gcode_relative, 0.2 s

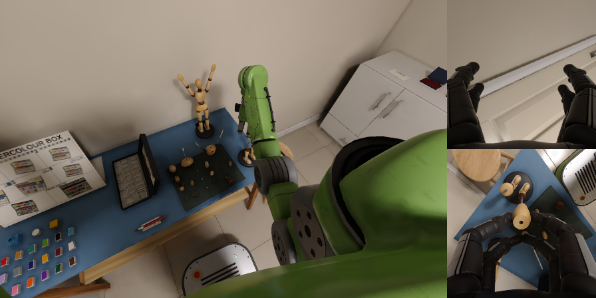R 530 -313 984, 0 -1 -100, -78 62 -1, 21, tips 18 -18 146, 18 19 146, -18 7 143, -18 -6 142. L 339 524 1739, 28 85 -45, -38 -34 -86, 125, tips 18 70 147, 18 -70 146, -18 -70 147, -18 70 147. Base. Head -23 56. Camera 100 -27 1586, 52 -22 -83, -39 -92 0

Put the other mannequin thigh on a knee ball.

T1 G91 G1 X-2.5 Y-2.8 Z-5.4 A-0.2 B0.1 C0.0 S6.3
T2 G91 G1 X-0.3 Y0.2 Z0.0 A0.0 B0.0 C0.0 S124.3
